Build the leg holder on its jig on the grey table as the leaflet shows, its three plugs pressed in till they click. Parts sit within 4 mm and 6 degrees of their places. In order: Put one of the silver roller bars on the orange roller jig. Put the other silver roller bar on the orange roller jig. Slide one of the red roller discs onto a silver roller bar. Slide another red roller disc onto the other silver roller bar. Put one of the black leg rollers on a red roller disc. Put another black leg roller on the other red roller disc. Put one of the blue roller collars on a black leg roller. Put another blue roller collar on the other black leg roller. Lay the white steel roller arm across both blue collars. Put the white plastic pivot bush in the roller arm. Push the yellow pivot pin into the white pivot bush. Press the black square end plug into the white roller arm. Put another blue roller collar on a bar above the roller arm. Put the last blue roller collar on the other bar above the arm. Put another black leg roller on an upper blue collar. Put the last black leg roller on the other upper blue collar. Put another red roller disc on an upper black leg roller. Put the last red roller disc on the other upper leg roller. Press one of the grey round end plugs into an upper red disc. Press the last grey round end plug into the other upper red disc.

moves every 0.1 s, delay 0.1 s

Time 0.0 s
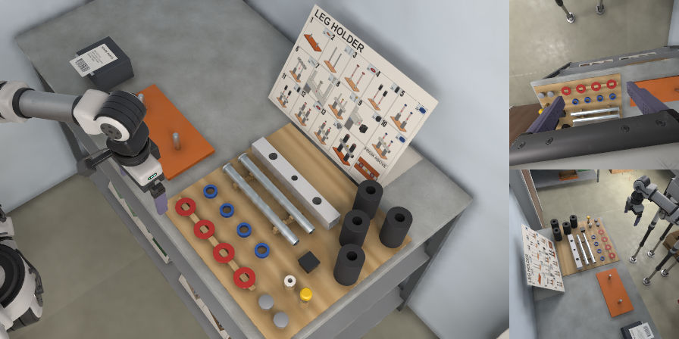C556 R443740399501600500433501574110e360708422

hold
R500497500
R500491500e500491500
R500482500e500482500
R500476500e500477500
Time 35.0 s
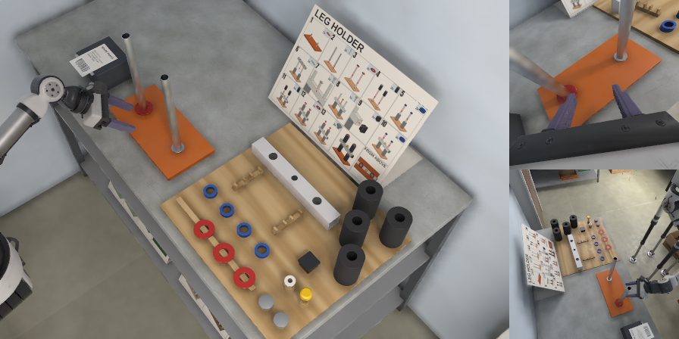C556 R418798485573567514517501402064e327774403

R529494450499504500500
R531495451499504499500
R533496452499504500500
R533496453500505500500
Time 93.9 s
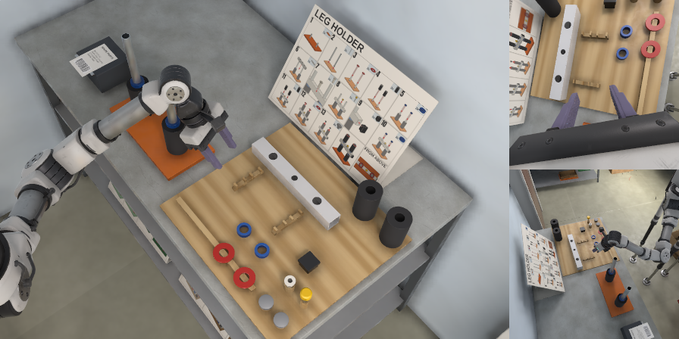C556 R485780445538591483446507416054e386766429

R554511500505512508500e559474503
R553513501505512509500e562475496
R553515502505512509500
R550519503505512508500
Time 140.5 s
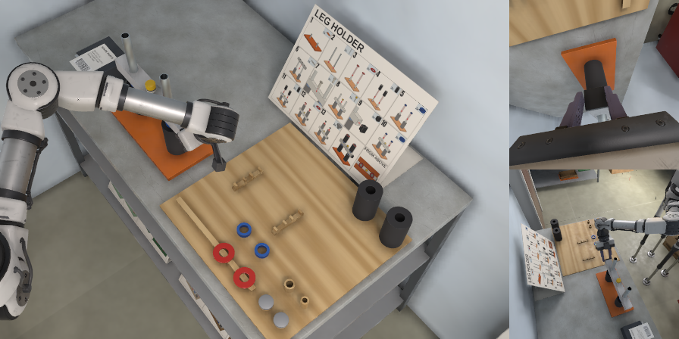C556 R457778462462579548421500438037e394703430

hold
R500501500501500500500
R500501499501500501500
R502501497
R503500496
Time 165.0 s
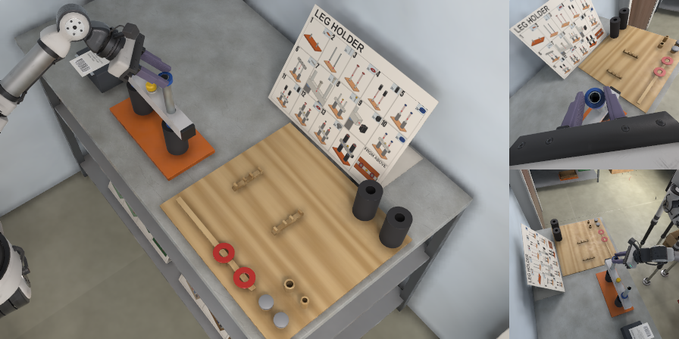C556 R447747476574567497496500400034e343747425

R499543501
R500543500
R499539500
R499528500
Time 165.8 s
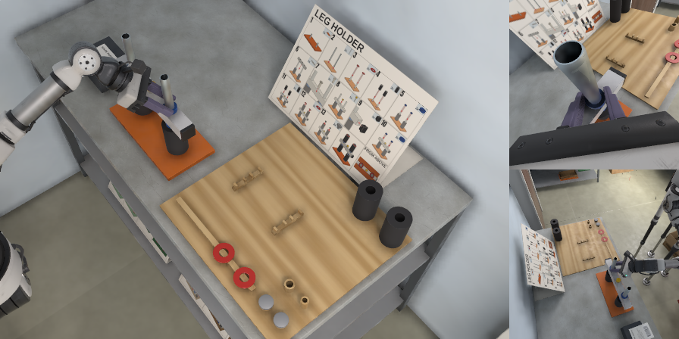C556 R447769476574567497496500400034e341760420

hold
R500500500500500500514
hold
hold
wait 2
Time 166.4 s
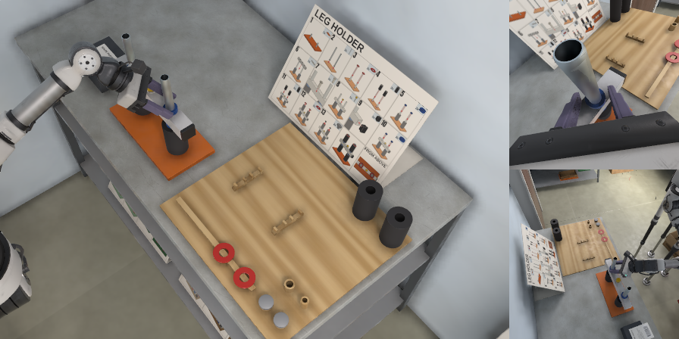C556 R447769476574567497496500400048e341760420

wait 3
R490492501
R480486500
R476484495
R479487488500499500500
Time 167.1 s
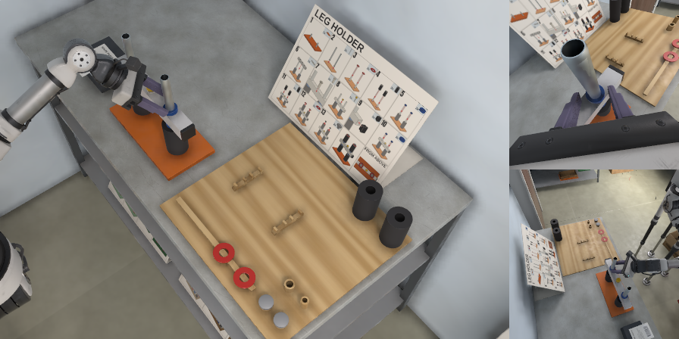C556 R441765476575567497496500400048e337759419

R487491479
R497494471500499500500
R511498466500499500500
R525500464500499500500
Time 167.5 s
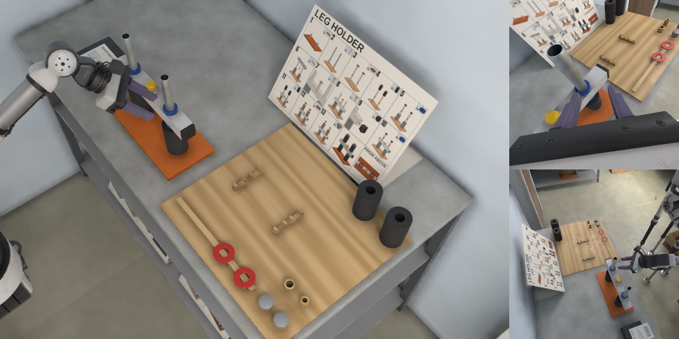C556 R438761466575567498498500400048e331760414

R537502467500498500500
R545503472500498500525
R550503476500498500500
R551502480500498500500e530496520
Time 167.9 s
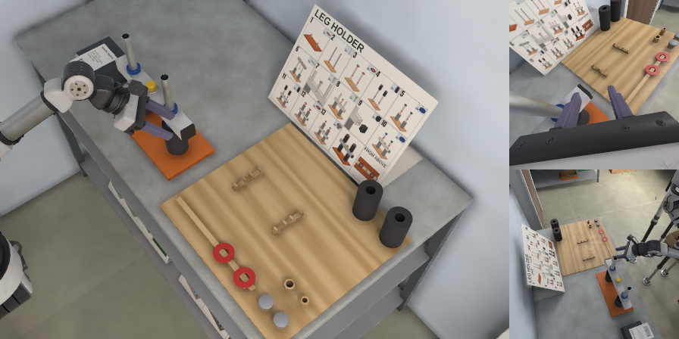C556 R454762453574567500500500400048e337759419

R552502484500498500500
R553503486500498500500
R554503488500498500500
R554503489500497499500
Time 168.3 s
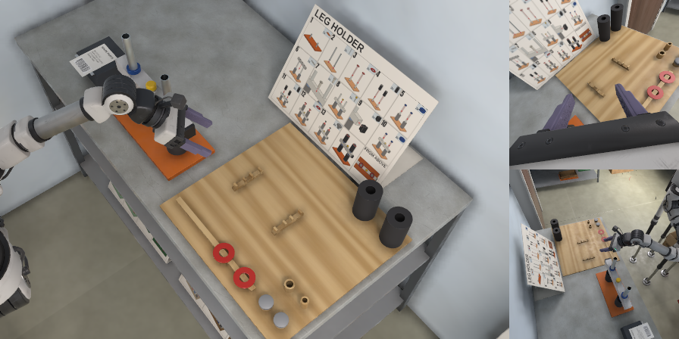C556 R477763446574567502503500400073e353756428

R554503490500497499500
R554503491500497500500
R555503492501497500500
R555503493501497500500
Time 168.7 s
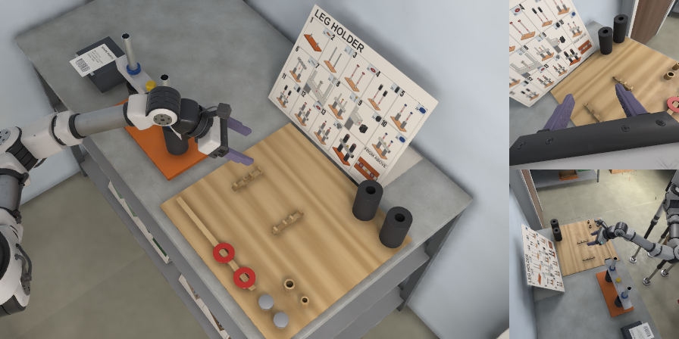C556 R500765442574567505507500400073e373752433

R554503493500497500500
R554503493500496499500
R554505493501496499500
R554506493501496500500
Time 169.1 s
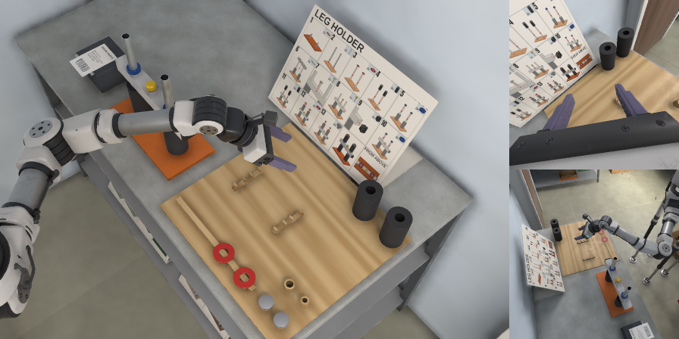C556 R523766438574567509512500401073e395749434

R554506492500496500500
R554507491500497499500
R553509490501497499500
R552511490501496500500
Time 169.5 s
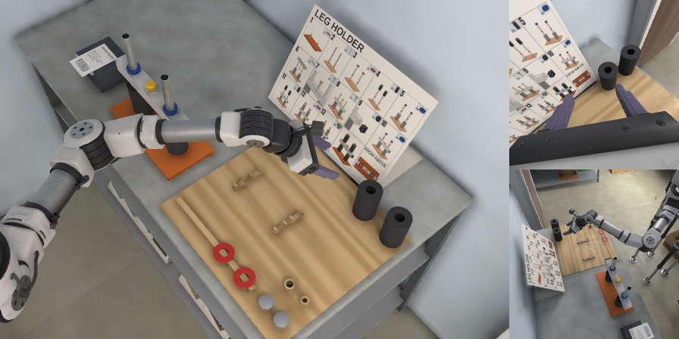C556 R546769434573567512516500401073e417746429

R547515489500496500500
R540519489500496500500
R526521492
R513519496501498500500
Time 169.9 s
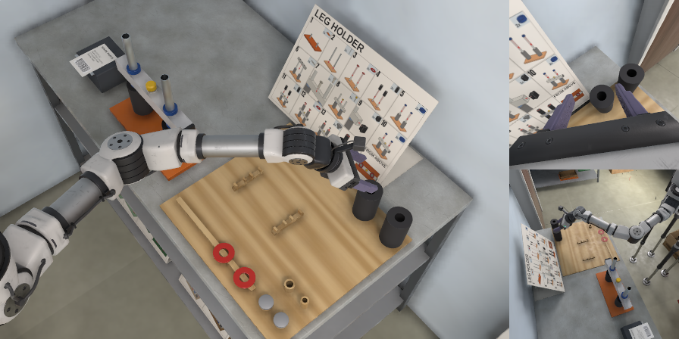C556 R565776429572567516521500402073e434747420

R504512500
R501505501
hold
hold
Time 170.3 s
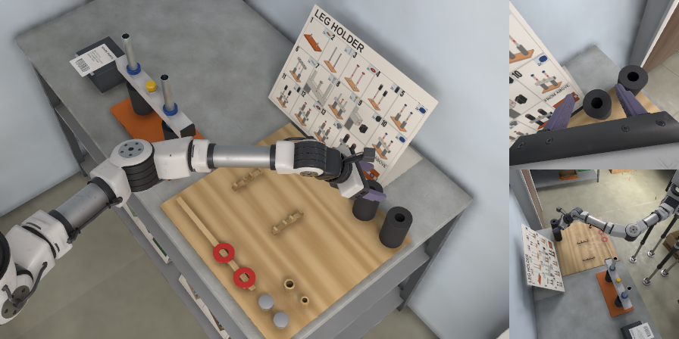C556 R567780429572567517522501403073e435748419

R500510501499500499500
R500520501
R500526501
R500525501
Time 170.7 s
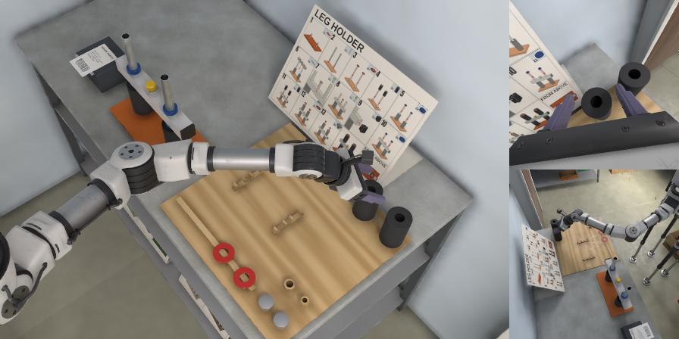C556 R567786429573567516522500403073e434752418

R499524500
R500521500
R500513500
hold
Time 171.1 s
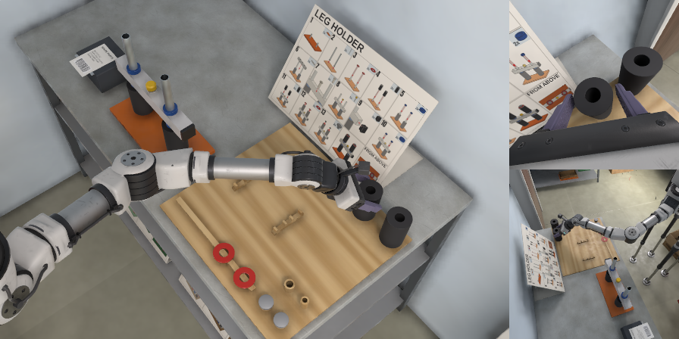C556 R567795429573567516522500403073e434756417

hold
R500500500500500500475
R500500500
hold
hold
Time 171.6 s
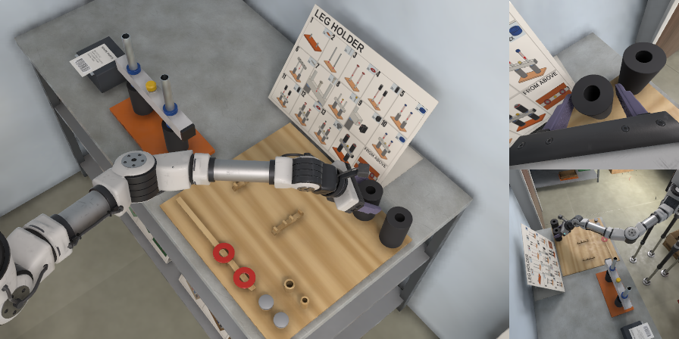C556 R567796429573567516522500403069e434756417

hold
hold
hold
hold
R499489501
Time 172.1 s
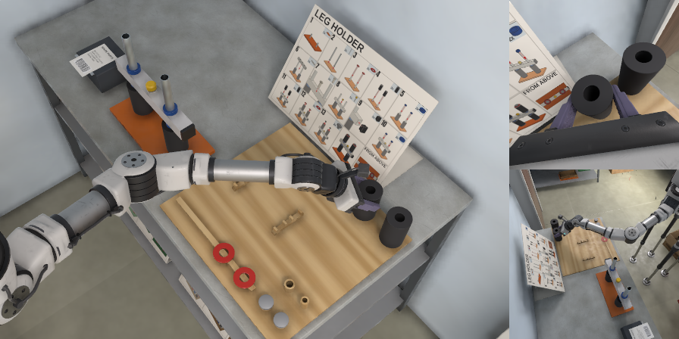C556 R567796429573567516522500403058e434756417

R496477503
R485469508
R473468515
R463470521
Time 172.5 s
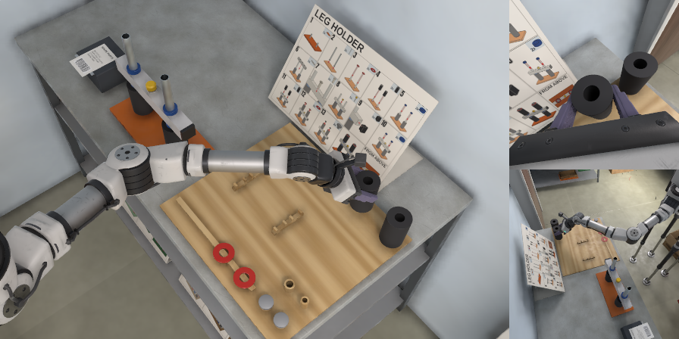C556 R561784432573566517523500403058e428752422

R457472524
R454474525
R453476526
R453477526
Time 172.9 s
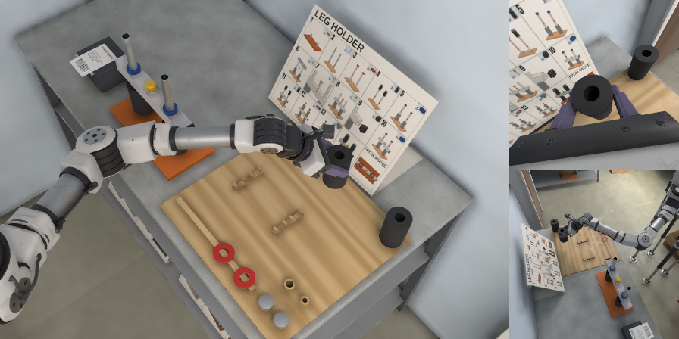C556 R542773443573566517522500403058e410749431

R453476526
R453476526
R453476526
R453477526
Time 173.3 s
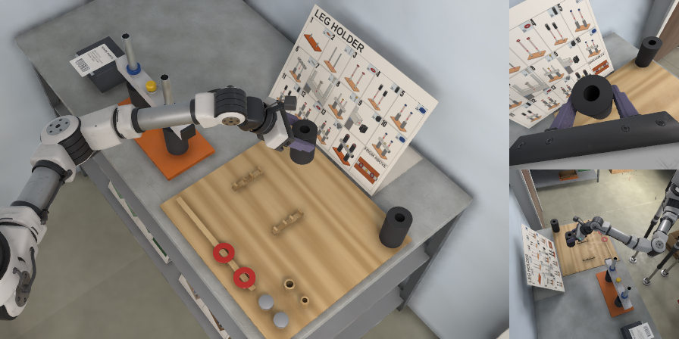C556 R522763454573566517523500403058e393746435

R453476525
R453476525
R453475525
R453475526
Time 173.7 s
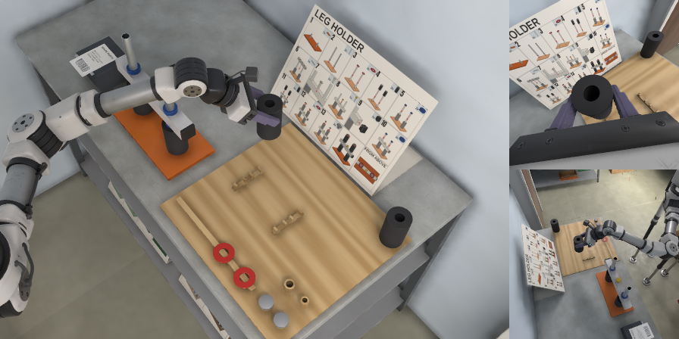C556 R502753464573566517522500403058e377744435

R454475526
R454475526
R454475525
R454475525
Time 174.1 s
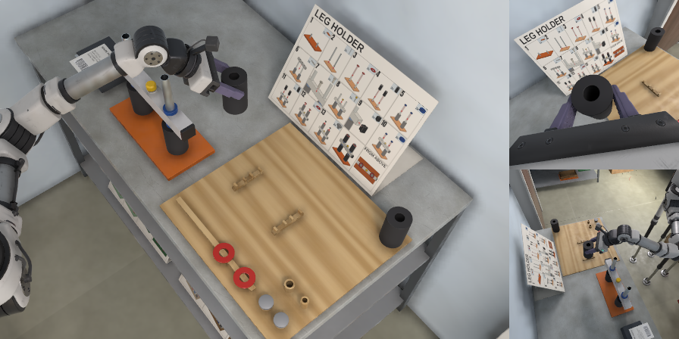C556 R482742475573566517522500403058e364740434

R455476525
R455476526
R454476526
R453477526
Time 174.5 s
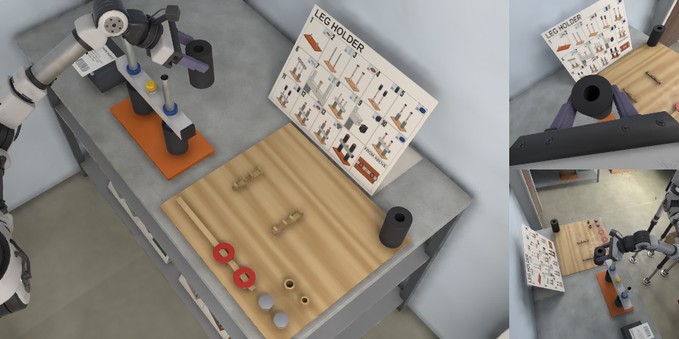C556 R463732486573566516522500403058e355736431

R454477526
R454478527
R453480527
R452483528
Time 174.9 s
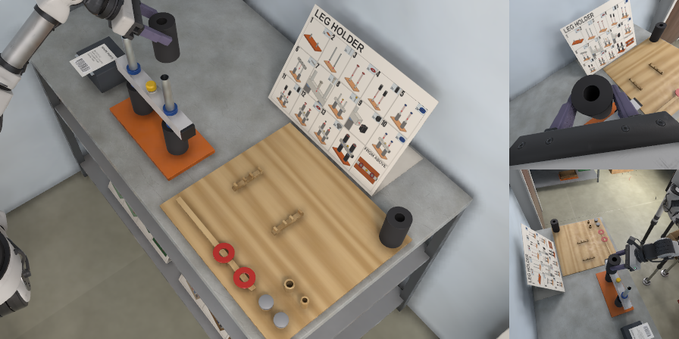C556 R443723497573567516522499403058e350731430

R453485528
R457492525
R463500522
R475509515
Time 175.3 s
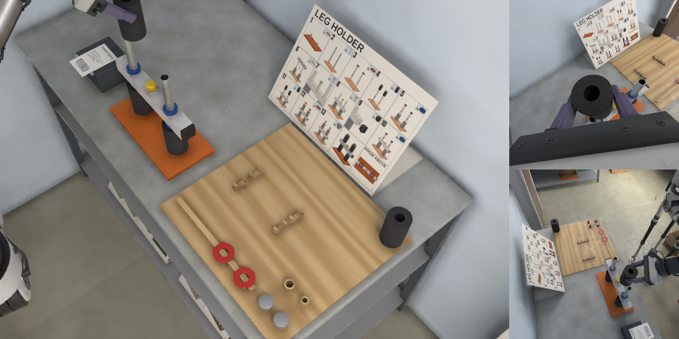C556 R424719508573566516522499403058e348727429

R487514508
R496511503
hold
R500500500
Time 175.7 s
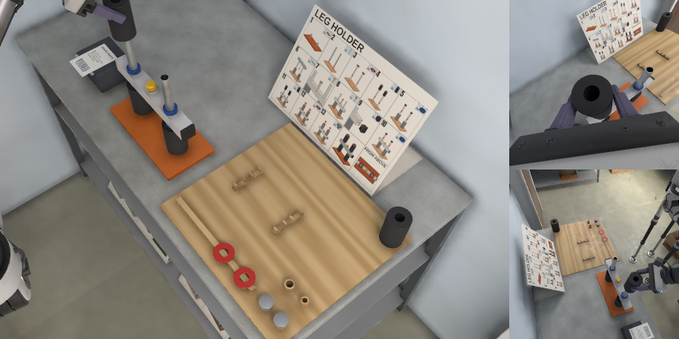C556 R421723510573567516522500403058e347729428

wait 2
R501500501
hold
R501502501
R501504501
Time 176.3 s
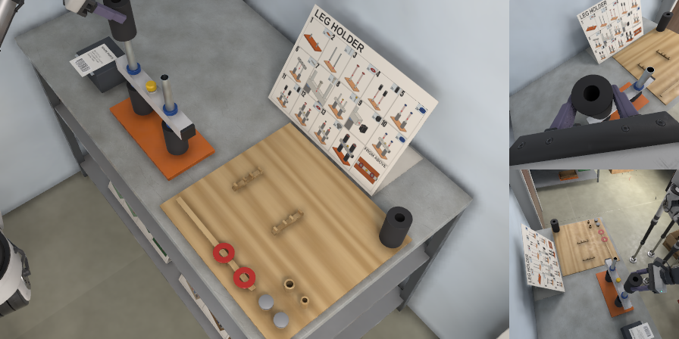C556 R421723510573567516523500403058e348729428

R500505500
R500505500
R500506500
R500506500
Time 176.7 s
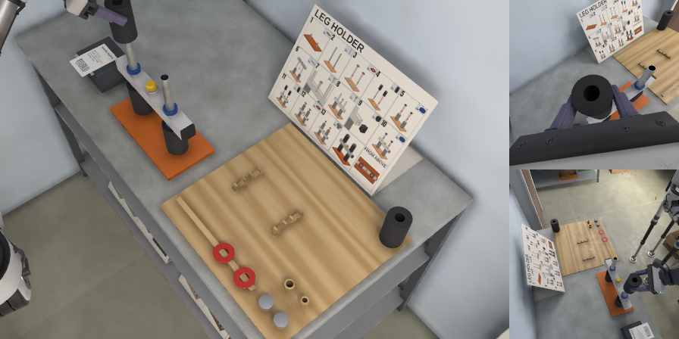C556 R421726510573567516522500403058e347730428

hold
hold
hold
R500511500
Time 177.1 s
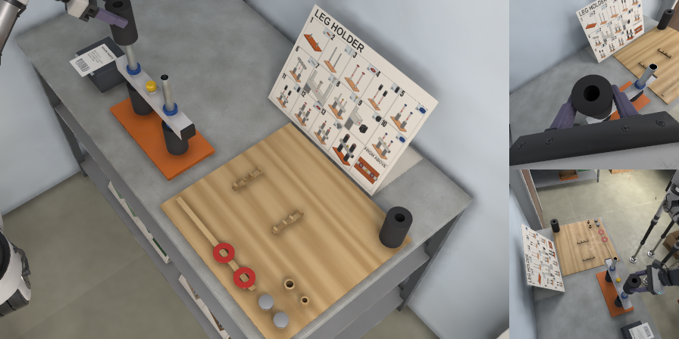C556 R421727510573567516522500403058e347731428

R500523500
R500534500
R500540500e496530496
R500539500e497528496
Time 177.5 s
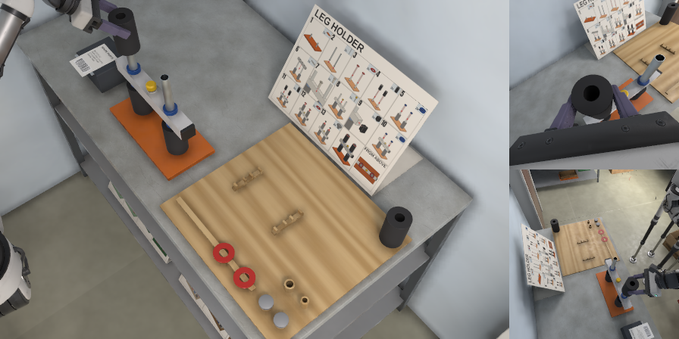C556 R421740510573567517523500403058e345740427

R500534500
R499524500
R499514500
R500506500
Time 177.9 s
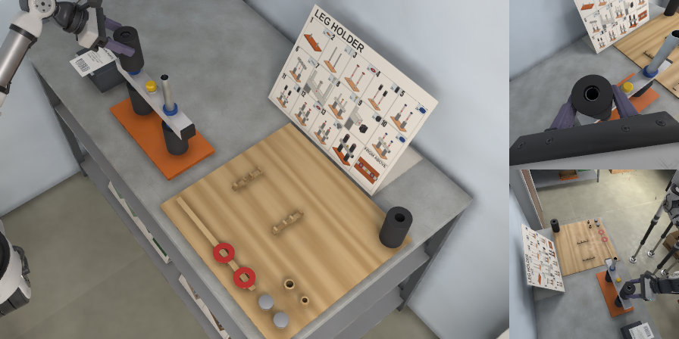C556 R421750510573567517522500403058e344747425

hold
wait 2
R500500500501500500513
hold
hold
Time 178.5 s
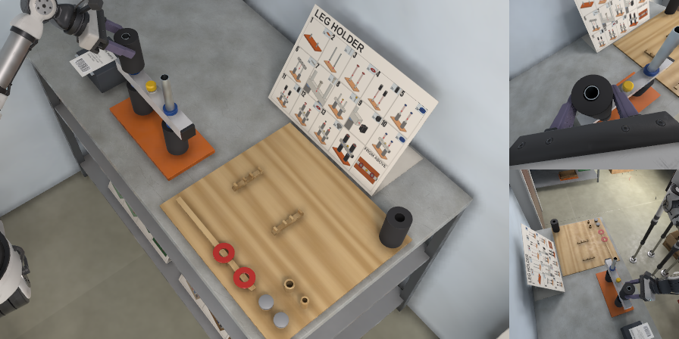C556 R421751510573567517522500403058e344748425

hold
hold
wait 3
R494488499
R489476498
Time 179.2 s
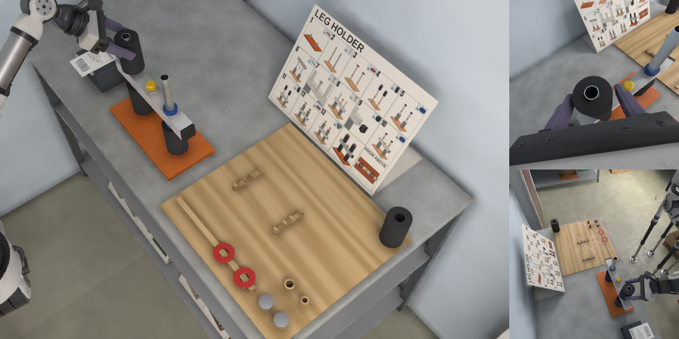C556 R421751510573567517522500403071e343747425

R488470496
R492471494500501500500
R503476490
R515482484499501500500
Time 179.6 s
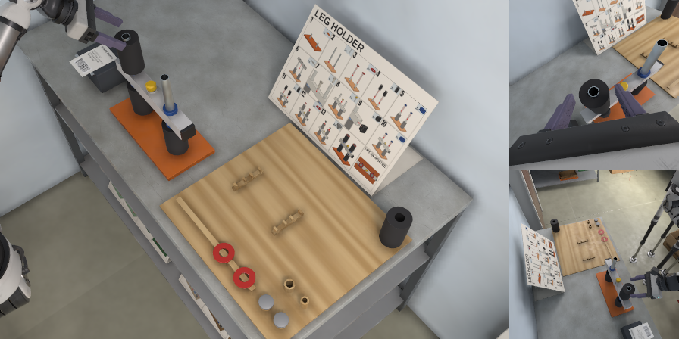C556 R417738508573566517522501402071e342741425

R530488476499502500500
R541493471500502500500
R547499469500502500500
R547503469500502500503
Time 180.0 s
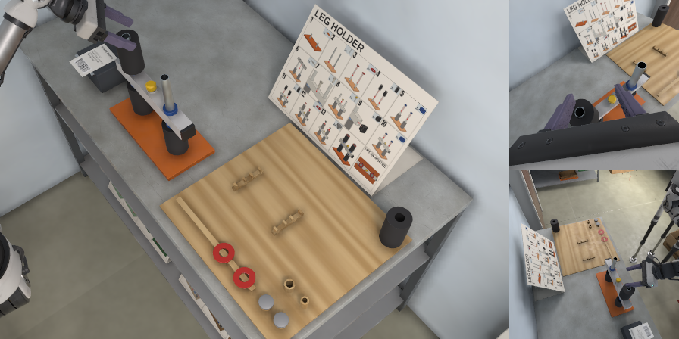C556 R431734498573567515520500402071e343741426

R547506470500502500500
R548508471500502500500
R548510471500502500500
R547511471500502500500
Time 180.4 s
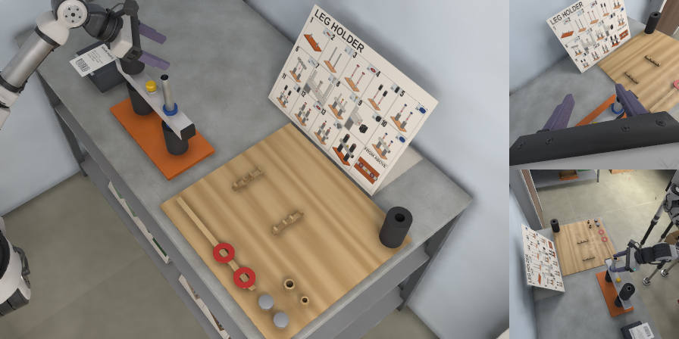C556 R451737485573567513517500401074e349742428

R547511472500503499500
R547512472
R547513472499502500500e524506507
R547513472500502500500e529504508
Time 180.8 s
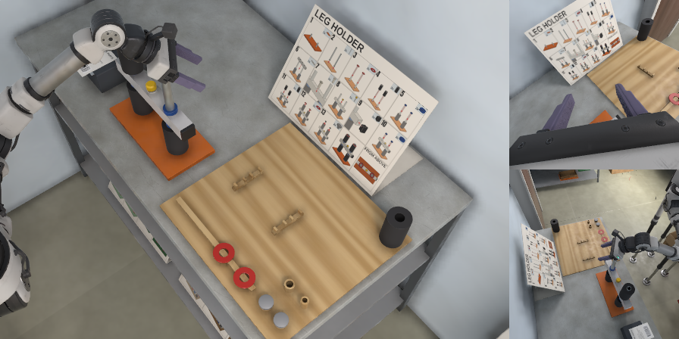C556 R471742473574567510514500401074e358744432

R547513472500502500500
R546513472500502500500
R546513472500502500500
R547514472500502500500
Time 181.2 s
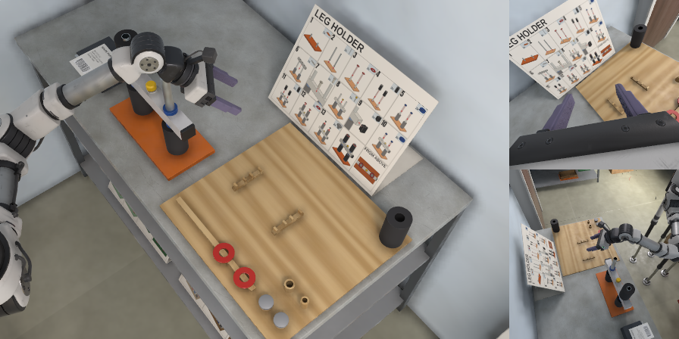C556 R492747461574567508511500401074e371745434

R547513472500502500500
R547513473500502500500
R546513473500502499500
R547514472500502499500
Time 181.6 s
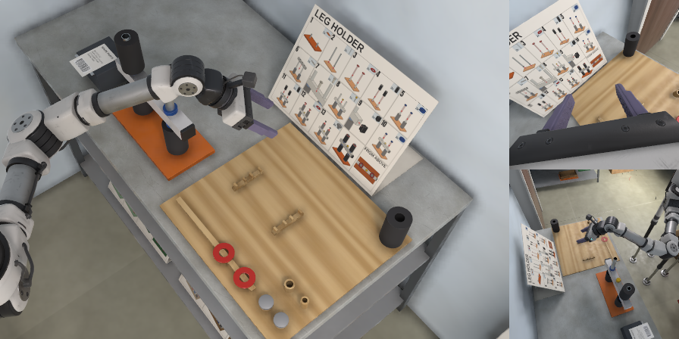C556 R512753449574567506508500400074e386744435

R547514472500502500500
R547513472500502500500
R547512473500502500500
R547512472500502499500
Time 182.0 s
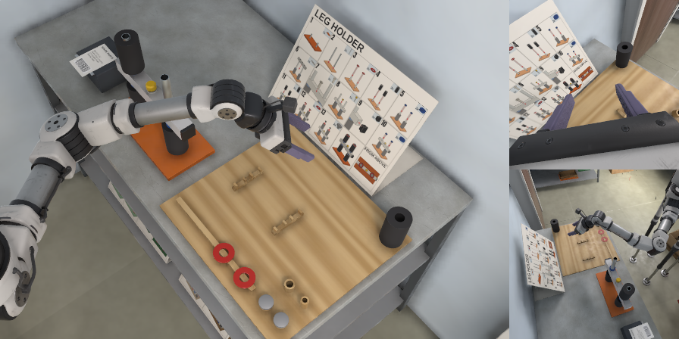C556 R532759438574567503505499400074e404744433

R547512472501502499500
R547512472501502500500
R547513473500502500500
R547513473500502499500
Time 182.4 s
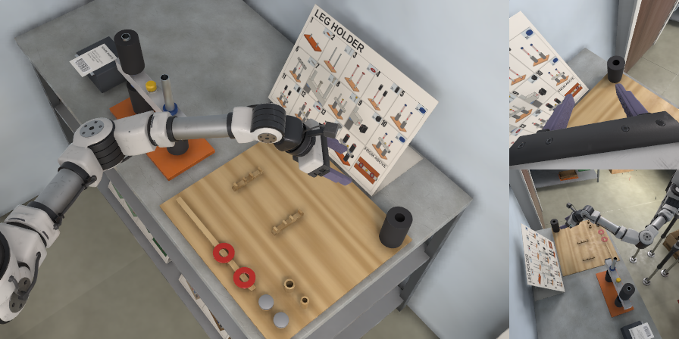C556 R552764426574567501501500400074e423743426

R546513473500502499500
R546514473500502500500
R543518475500502500500
R537521479
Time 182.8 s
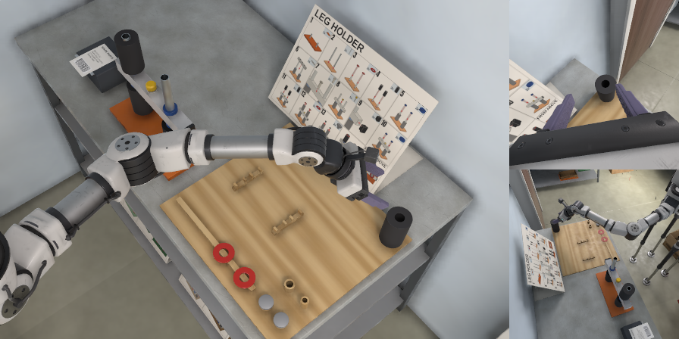C556 R572771414574567498498499400074e441743415

R524522486500501499500
R513520493
R505513499
hold
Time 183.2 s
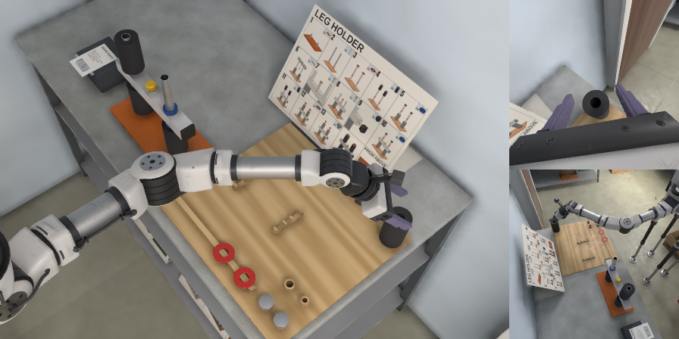C556 R581779409574567497496499400074e448746408

hold
hold
R500510503501501500500
R500520505
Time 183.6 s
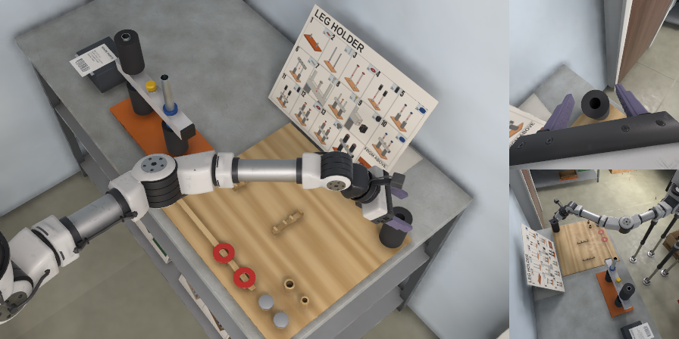C556 R581781409574567497496500400074e448747408

R501526503
R501526501
R500525500
R499523501
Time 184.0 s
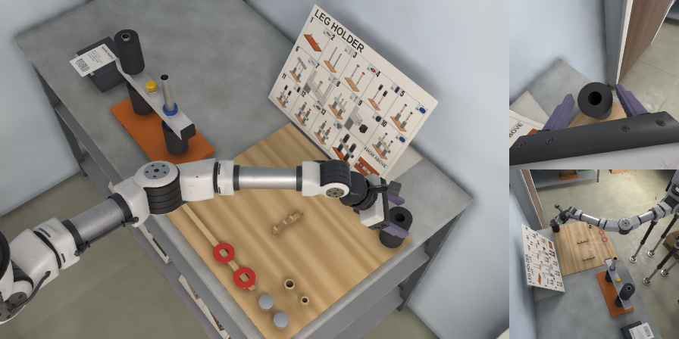C556 R581792410574567497496500400074e448752407

R500513501
R500505500
hold
R500500500500500500474
hold
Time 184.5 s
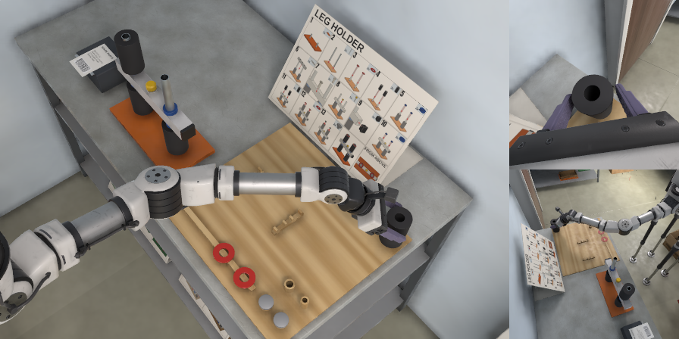C556 R581796410574567497496500400074e448754406

hold
hold
hold
hold
hold
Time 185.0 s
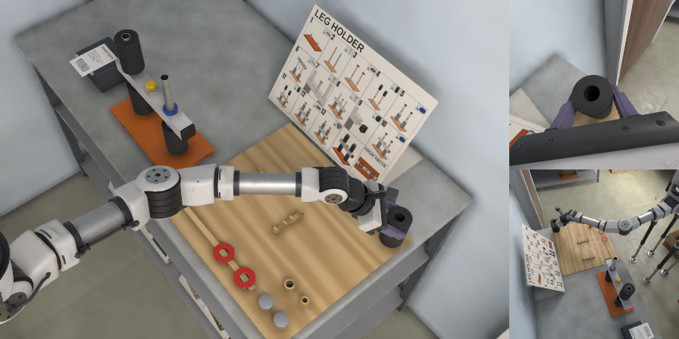C556 R581795410574567497496500400057e448754406

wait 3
R498489501
R495477502
R486468507
R475467513
